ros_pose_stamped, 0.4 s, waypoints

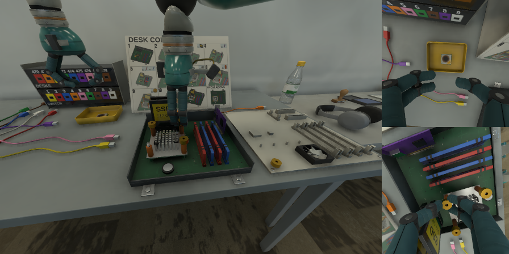R 487 -29 73, 1 0 -100, -97 25 -1, 7, tips 0 -13 145, 12 12 146, -12 12 146. L 647 263 126, 9 1 -100, 6 -100 -1, 33, tips 0 26 130, 12 -24 131, -12 -25 131. Base. Head -8 33. Camera 196 -13 234, 83 -12 -54, -14 -99 0
right_pose: {position: {x: 0.4868, y: -0.0291, z: 0.0727}, orientation: {x: -0.612, y: 0.791, z: -0.002, w: 0.003}}
right_gripper: {position: 0.0074}
right_thumb: {thumb_x: 0.0000, thumb_y: -0.0126, thumb_z: 0.1453}
right_index: {index_x: 0.0115, index_y: 0.0117, index_z: 0.1464}
right_middle: {middle_x: -0.0115, middle_y: 0.0122, middle_z: 0.1463}
left_pose: {position: {x: 0.6473, y: 0.2633, z: 0.1255}, orientation: {x: -0.999, y: -0.031, z: -0.045, w: 0.005}}
left_gripper: {position: 0.0334}
left_thumb: {thumb_x: 0.0000, thumb_y: 0.0260, thumb_z: 0.1301}
left_index: {index_x: 0.0115, index_y: -0.0245, index_z: 0.1307}
left_middle: {middle_x: -0.0115, middle_y: -0.0246, middle_z: 0.1309}
base: {forward: 0.0000, left: 0.0000, turn_left: 0.000}
head: {pan: -0.141, tilt: 0.575}

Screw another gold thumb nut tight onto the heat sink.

right_pose: {position: {x: 0.4850, y: -0.0308, z: 0.0729}, orientation: {x: -0.225, y: 0.974, z: -0.001, w: 0.003}}
right_gripper: {position: 0.0000}
right_thumb: {thumb_x: 0.0000, thumb_y: 0.0044, thumb_z: 0.1370}
right_index: {index_x: 0.0115, index_y: -0.0007, index_z: 0.1410}
right_middle: {middle_x: -0.0115, middle_y: -0.0004, middle_z: 0.1408}
left_pose: {position: {x: 0.6474, y: 0.2634, z: 0.1255}, orientation: {x: -0.999, y: -0.032, z: -0.044, w: 0.006}}
left_gripper: {position: 0.0333}
left_thumb: {thumb_x: 0.0000, thumb_y: 0.0263, thumb_z: 0.1301}
left_index: {index_x: 0.0115, index_y: -0.0241, index_z: 0.1308}
left_middle: {middle_x: -0.0115, middle_y: -0.0241, middle_z: 0.1308}
base: {forward: 0.0000, left: -0.0002, turn_left: 0.000}
